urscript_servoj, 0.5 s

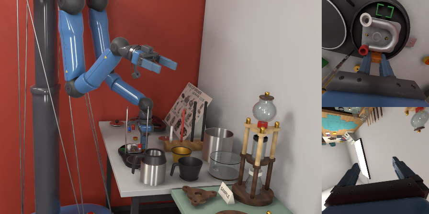R joints 30 -1 138 0 -59 0, 510 -464 545, 85 -49 -21, 50 87 0, 94. L joints -32 6 66 0 -72 52, 393 20 37, 0 0 -100, -33 94 0, 27. Torso joints 844. Base. Camera 594 -1807 781, -7 96 -28, 99 9 7
servoj([0.5266, -0.0103, 2.4011, 0.0057, -1.0278, -0.0028]) # right
rq_move(0) # right
servoj([-0.5603, 0.1116, 1.1517, -0.0028, -1.2613, 0.9003]) # left
rq_move(183) # left
set_torso([0.844])
set_base([0.000, 0.000, 0.0000])

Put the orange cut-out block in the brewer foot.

servoj([0.5266, -0.0123, 2.3987, 0.0057, -1.0239, -0.0028]) # right
servoj([-0.5605, 0.1189, 1.1382, -0.0023, -1.2547, 0.9006]) # left
rq_move(142) # left
set_base([0.000, 0.000, 0.0005])
